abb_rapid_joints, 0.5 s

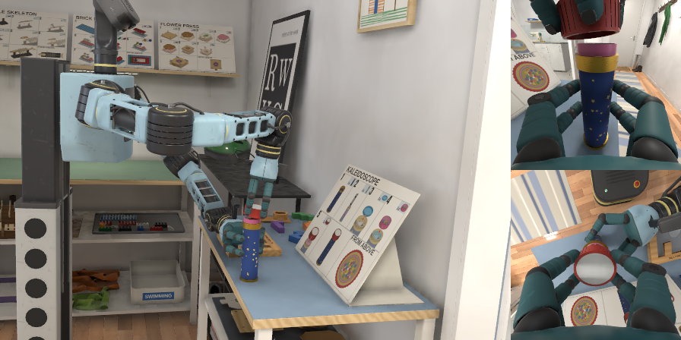R joints 79 56 -78 100 90 -98 -37, 458 -258 184, -14 2 -99, 16 99 0, 39, tips 19 -29 130, 19 27 130, -19 26 131, -19 -28 131. L joints 45 0 -92 62 -138 -19 -83, 448 -255 90, 31 -95 -4, -95 -31 0, 35, tips 19 26 130, 19 -25 131, -19 -25 130, -19 26 131. Torso joints 690. Camera 280 -1559 501, 13 98 -17, 99 -12 5
T_ROB_R: MoveAbsJ [78.6,56.1,-78.3,99.9,90.2,-98.0,-37.0], vmax, fine, tool0;
T_ROB_R: g_MoveTo 39.4;
T_ROB_R: Set_thumb [19.1,-28.6,130.2];
T_ROB_R: Set_index [18.6,27.0,130.4];
T_ROB_R: Set_middle [-18.6,26.4,130.6];
T_ROB_R: Set_ring [-18.6,-28.3,130.8];
T_ROB_L: MoveAbsJ [45.1,0.2,-91.6,61.6,-137.9,-19.0,-83.5], vmax, fine, tool0;
T_ROB_L: g_MoveTo 34.7;
T_ROB_L: Set_thumb [18.7,26.1,129.8];
T_ROB_L: Set_index [18.6,-24.9,130.5];
T_ROB_L: Set_middle [-18.6,-25.0,130.3];
T_ROB_L: Set_ring [-18.6,26.0,130.6];
Set_torso [690.4];

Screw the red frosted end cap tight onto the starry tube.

T_ROB_R: MoveAbsJ [78.0,55.9,-78.6,99.5,90.1,-97.6,-37.1], vmax, fine, tool0;
T_ROB_R: g_MoveTo 24.0;
T_ROB_R: Set_thumb [18.4,-15.5,127.1];
T_ROB_R: Set_index [18.6,4.9,123.4];
T_ROB_R: Set_middle [-18.6,5.3,123.5];
T_ROB_R: Set_ring [-18.6,-4.3,122.9];
T_ROB_L: MoveAbsJ [45.0,0.1,-91.7,61.4,-137.9,-19.2,-83.4], vmax, fine, tool0;
T_ROB_L: g_MoveTo 20.1;
T_ROB_L: Set_thumb [18.7,6.0,122.8];
T_ROB_L: Set_index [18.6,9.3,114.7];
T_ROB_L: Set_middle [-18.6,9.2,114.5];
T_ROB_L: Set_ring [-18.6,-9.3,114.7];
